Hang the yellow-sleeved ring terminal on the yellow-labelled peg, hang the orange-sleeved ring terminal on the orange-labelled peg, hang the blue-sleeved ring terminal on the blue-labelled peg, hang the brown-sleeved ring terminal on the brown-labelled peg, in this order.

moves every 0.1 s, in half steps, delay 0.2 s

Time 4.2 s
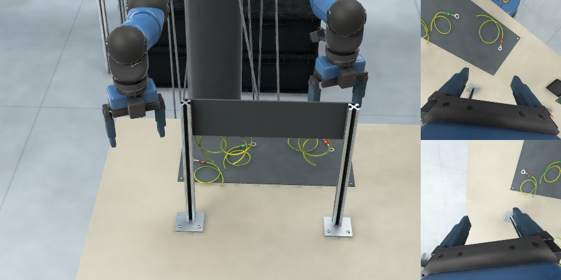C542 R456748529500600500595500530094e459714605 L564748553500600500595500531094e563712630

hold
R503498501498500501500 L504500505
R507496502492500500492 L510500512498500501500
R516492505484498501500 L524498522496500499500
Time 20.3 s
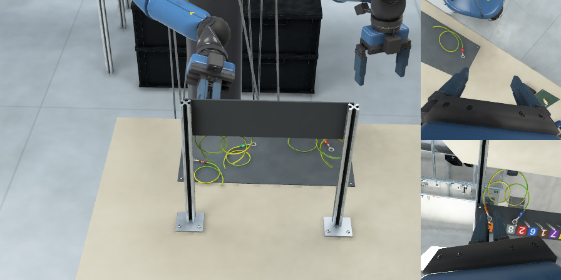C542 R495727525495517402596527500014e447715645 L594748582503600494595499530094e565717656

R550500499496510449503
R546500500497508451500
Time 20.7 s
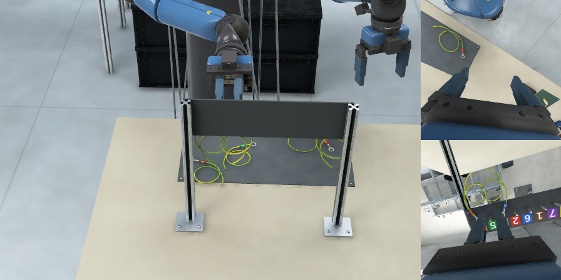C542 R506727526494517402599489493025e450716638 L594748582503600494595499530094e565717656

R522500497499504475500
R512500498499502484500
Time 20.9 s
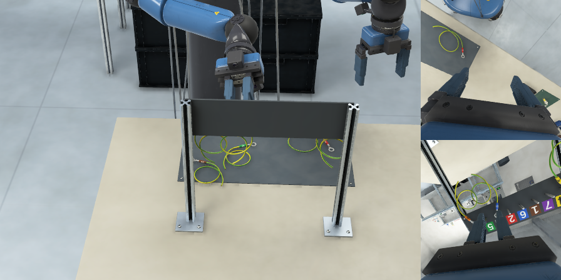C542 R511727526495517402596472490025e453717636 L594748582503600494595499530094e565717656

R505500496499502490503
R503500495
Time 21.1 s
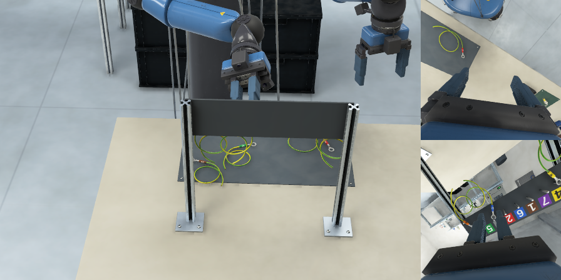C542 R513727526495517402593464489025e454717634 L594748582503600494595499530094e565717656

R499500496499500498500
hold
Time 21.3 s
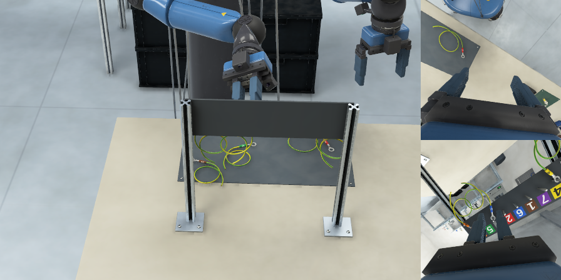C542 R514727526495517402590459488025e455717633 L594748582503600494595499530094e565717656

hold
hold
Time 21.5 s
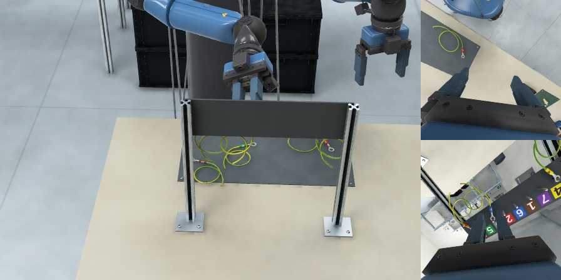C542 R514727525495517402590458488029e455717633 L594748582503600494595499530094e565717656

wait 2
R501502489500500500485
R500504475
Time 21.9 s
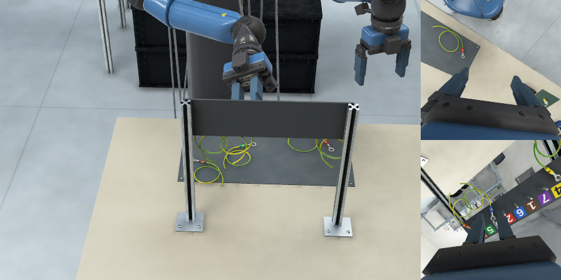C542 R514727525495517402590458488028e455717633 L594748582503600494595499530094e565717656

R499504463
R498506459501500502500
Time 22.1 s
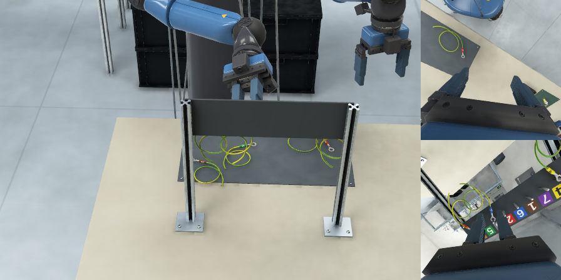C542 R514727523495517402590458488028e456717633 L594748582503600494595499530094e565717656

R497506465
R499504475
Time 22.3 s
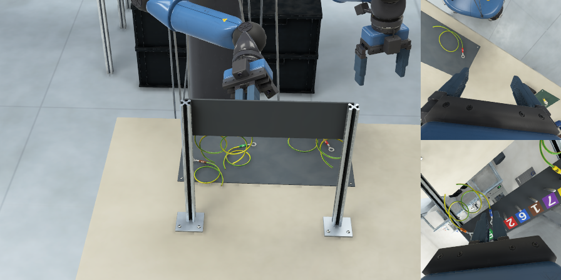C542 R514728519495517402590458488013e458717631 L594748582503600494595499530094e565717656

R500502487
R499500498
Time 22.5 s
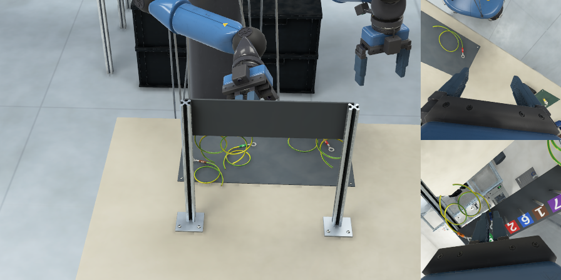C542 R514728516495517402590459488013e460717630 L594748582503600494595499530094e565717656

hold
R500500500500500500486
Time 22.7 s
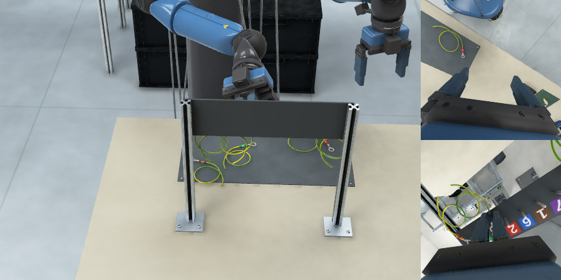C542 R514729514495517402590459488013e461717629 L594748582503600494595499530094e565717656

R500500500
hold
hold
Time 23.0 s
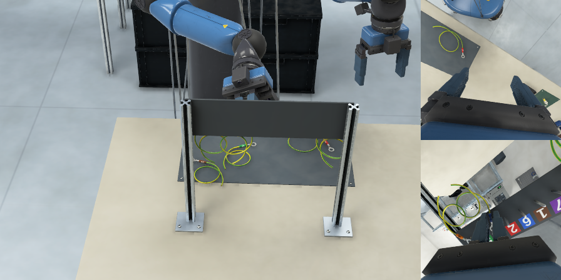C542 R514729514495517402590459488013e461717629 L594748582503600494595499530094e565717656

hold
hold
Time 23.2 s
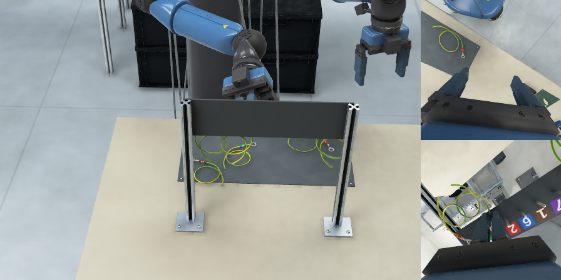C542 R514729514495517402590459488006e461717629 L594748582503600494595499530094e565717656

hold
hold
R501498510
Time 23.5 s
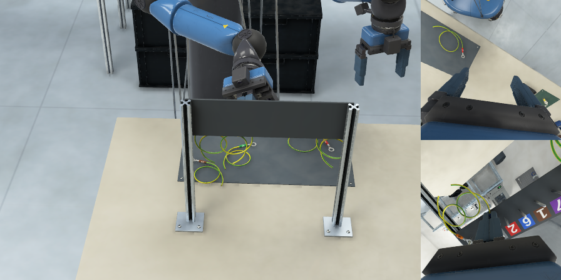C542 R514729514495517402590459488004e461717629 L594748582503600494595499530094e565717656

R501494525
R506492540
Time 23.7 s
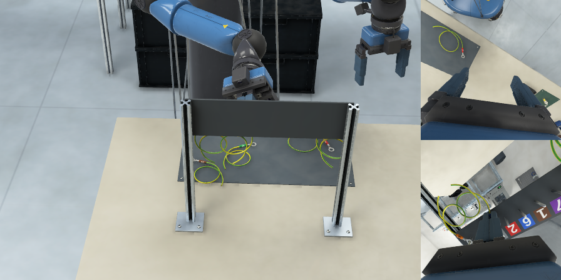C542 R514729515495517402590459488004e461717629 L594748582503600494595499530094e565717656

R516490550
R539490538
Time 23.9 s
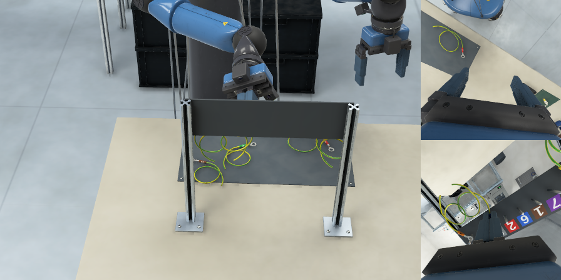C542 R514728517495517402590459488004e459717630 L594748582503600494595499530094e565717656

R562494518501500502500
R570500497
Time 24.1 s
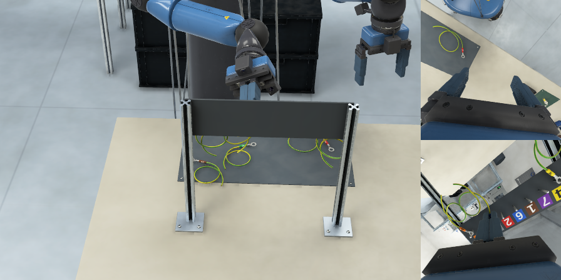C542 R517727524495517402590459488004e457717632 L594748582503600494595499530094e565717656

R564504482501498502500
R538504475
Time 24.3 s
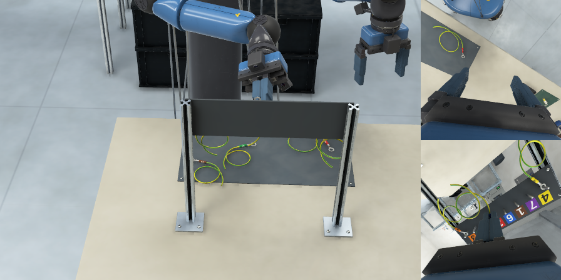C542 R524726525495517402590459488004e460717629 L594748582503600493595499530094e565717656

R514502477
R500500487
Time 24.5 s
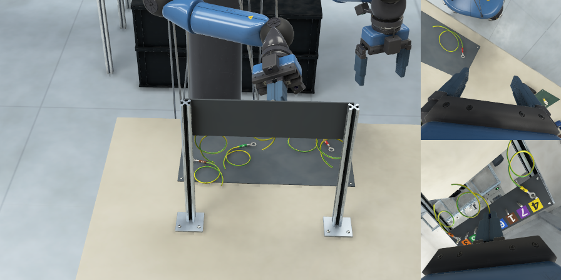C542 R531727522495517402591460488004e466717625 L594748582503600494595499530094e565717656

hold
hold
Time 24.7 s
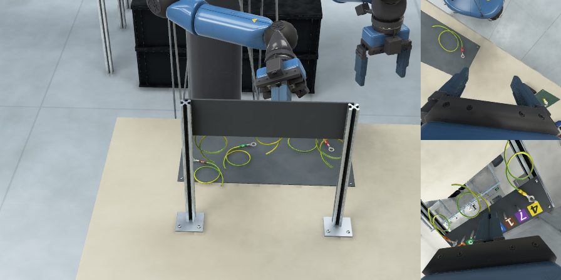C542 R531727520495517402591460488004e468717624 L594748582503600494595500530094e565717656

hold
R502500499
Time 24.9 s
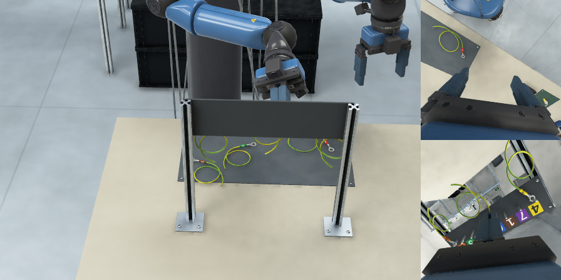C542 R531727520495517402591460488004e468717623 L594748582503600494595499530094e565717656

hold
R502500499
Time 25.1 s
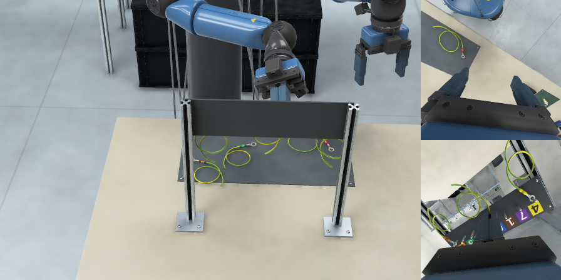C542 R531727520495517402591460489004e468717624 L594748582503600494595499530094e565717656

hold
hold
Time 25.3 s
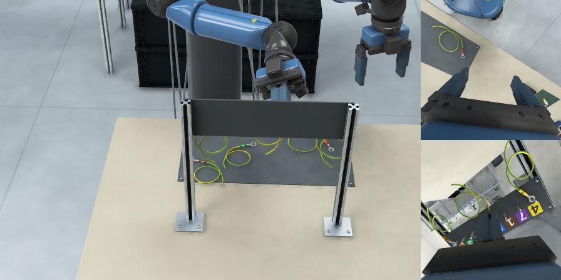C542 R531727520495517402591460488004e468717623 L594748582503600494595500530094e565717656

R501498496
R498498488
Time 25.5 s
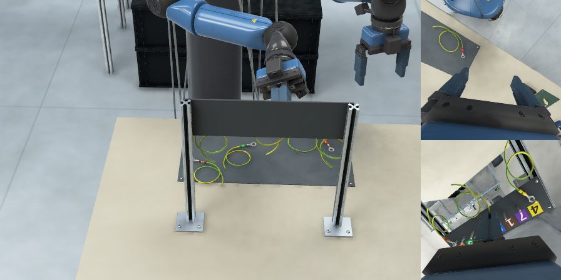C542 R532727520495517402591460488004e469717623 L594748582503600494595499530094e565717656

R498502482
R498504480
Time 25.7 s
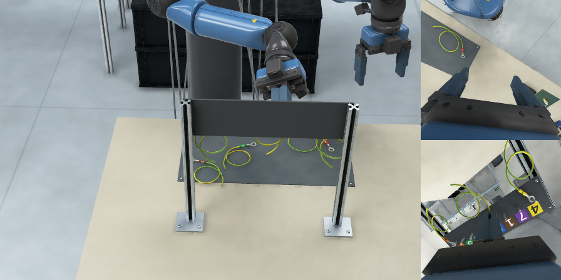C542 R532727519495517402591460489004e469717623 L594748582503600494595499530094e565717656

R498504482
R499502484
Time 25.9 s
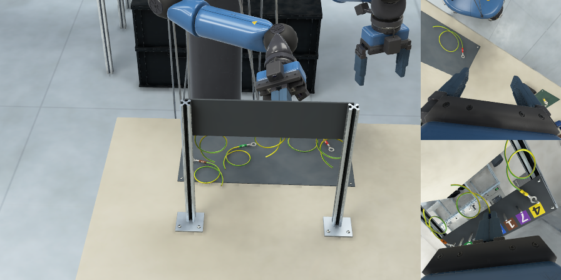C542 R532727517495517402591460489004e470717622 L594748582503600494595499530094e565717656

R498502486
R500502492
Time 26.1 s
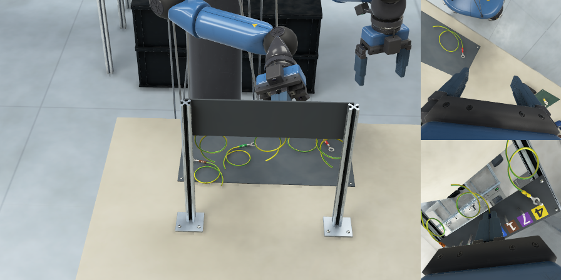C542 R531728515495517402591460489004e470716621 L594748582503600494595499530094e565717656

hold
R500500500
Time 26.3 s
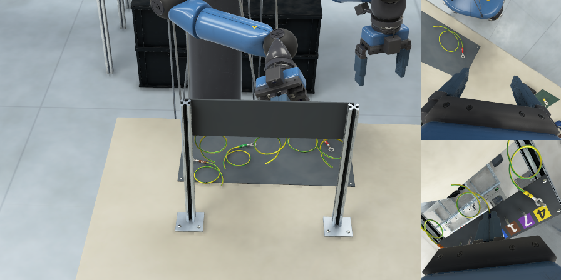C542 R531728513495517402591460488004e471716621 L594748582503600494595499530094e565717656

hold
hold
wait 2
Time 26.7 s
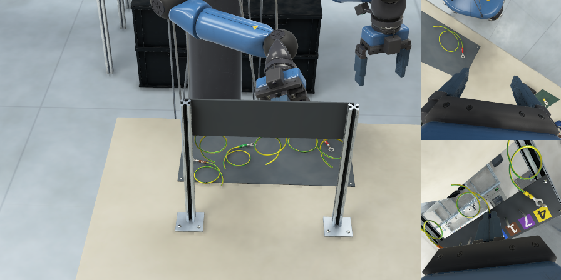C542 R531729513495517402591460489004e471716620 L594748582503600494595499530094e565717656

R498498501
hold
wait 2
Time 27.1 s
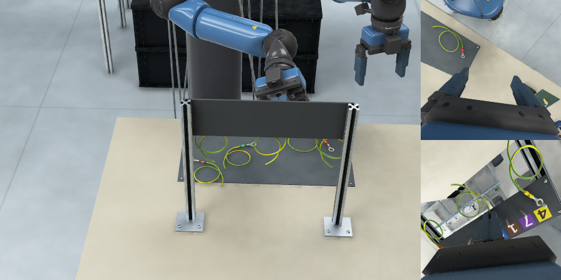C542 R531728513495517402591460489004e471716621 L594748582503600494595499530094e565717656

R500500500500500500510
hold
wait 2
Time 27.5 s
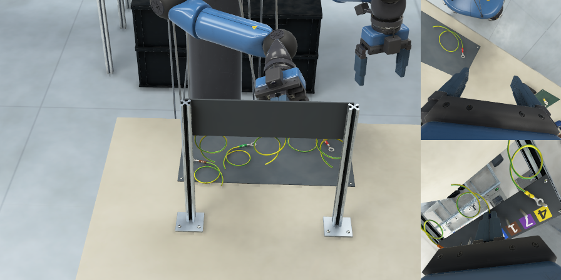C542 R531728513495517402591460489004e471716621 L594748582503600494595499530094e565717656

hold
hold
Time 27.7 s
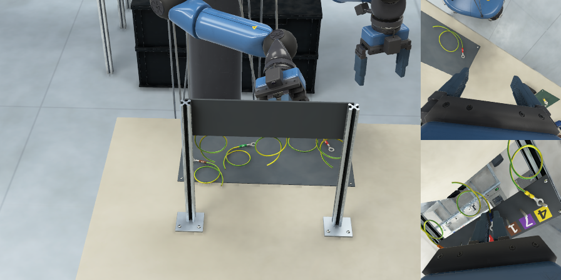C542 R531728513495517402591460489014e471716621 L594748582503600494595499530094e565717656

R500498506
R501496516
R501494531
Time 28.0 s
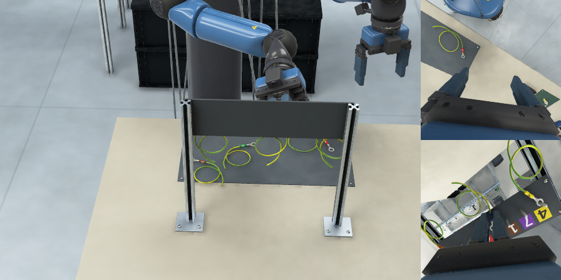C542 R531728513495517402591460489014e471716621 L594748582503600494595499530094e565717656

R502492547
R500492552502502499500
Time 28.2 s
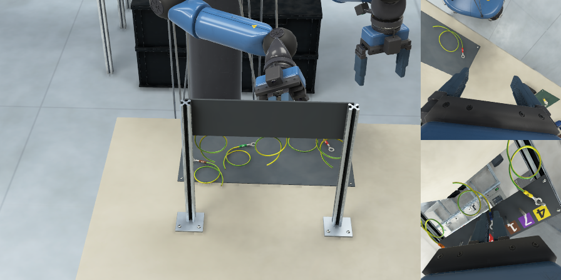C542 R531728515495517402591460489014e470716621 L594748582503600494595499530094e565717656

R494498548503504497500
R484510541510510491500
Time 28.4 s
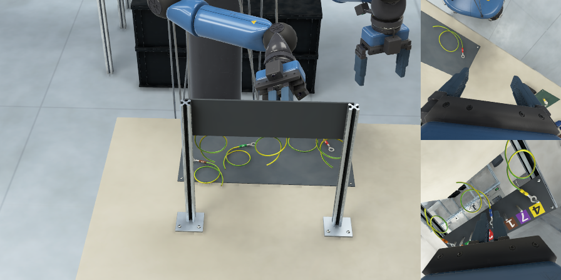C542 R531727520495518402591460489014e468717623 L594748582503600494595499530094e565717656

R472522536518518484500
R461534535525526480503
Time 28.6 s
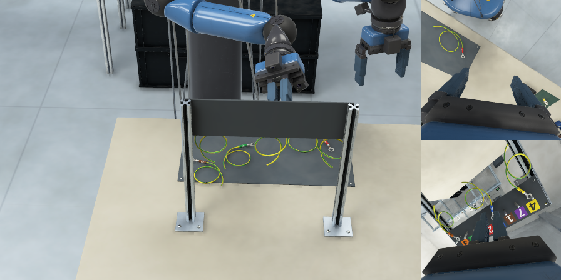C542 R531727525494519402590459487014e466717625 L594748582503600494595499530094e565717656

R452544534531530473500
R449548531535534470505
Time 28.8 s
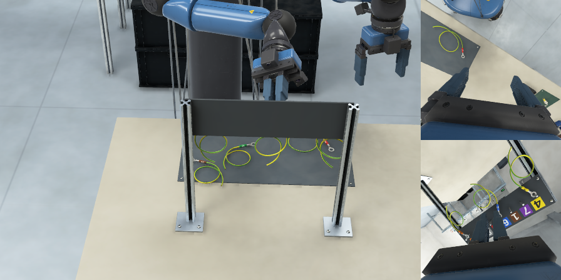C542 R528729530489526404586455478014e465717626 L594748582503600494595499530094e565717656

R446550529535534470500
R448550529535534470500
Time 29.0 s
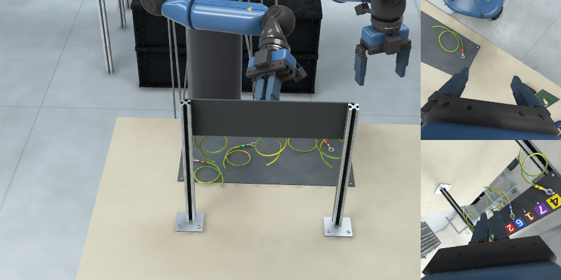C542 R522734533482538409578450463014e464717627 L594748582503600494595499530094e565717656

R449550531535534470500
R450548533537534470503
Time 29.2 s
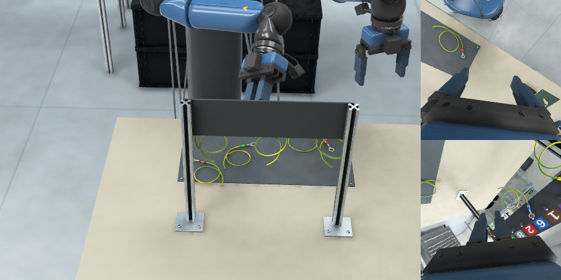C542 R516740537476552418566448447019e463717627 L594748582503600494595500530094e565717656

R450548533537534470500
R451548532535534470500
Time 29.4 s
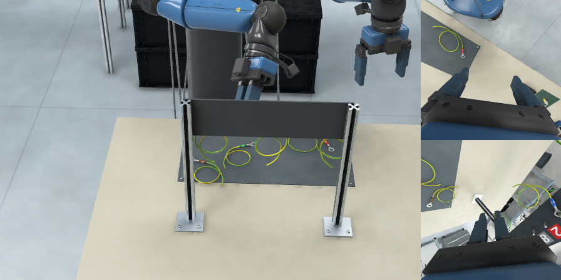C542 R511746540473566430552449432019e462717628 L594748582503600494595500530094e565717656

R454548533535534470500
R456548533535534470504
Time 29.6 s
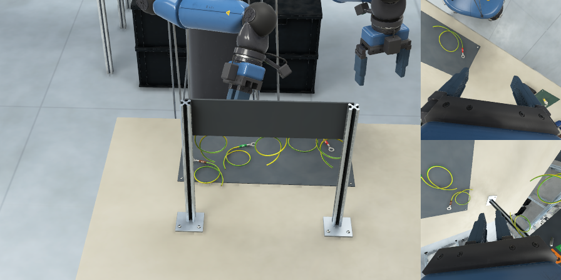C542 R505751544473578444537454419022e461717629 L594748582503600494595500530094e565717656

R456550533535534470500
R459552530535532472500
